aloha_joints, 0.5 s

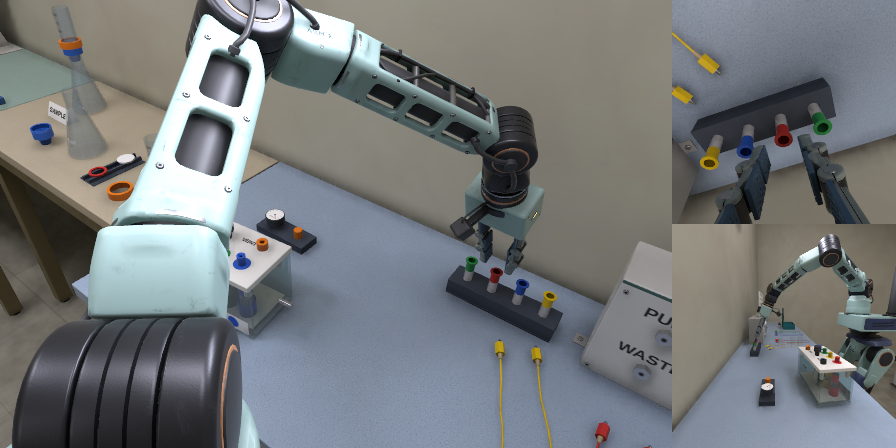R joints 141 -68 114 99 90 51 -57, 640 -45 885, 36 -3 -93, 7 100 0, 34. Torso joints 391. Base. Camera -39 -191 1443, 64 46 -62, 60 -80 2
[2.456, -1.187, 1.992, 1.735, 1.562, 0.890, -0.995, 0.25, 0.391, 0.000, 0.000, 0.000]

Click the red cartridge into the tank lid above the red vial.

[2.488, -1.247, 2.045, 1.697, 1.631, 0.851, -1.014, 0.25, 0.391, 0.000, 0.000, 0.000]
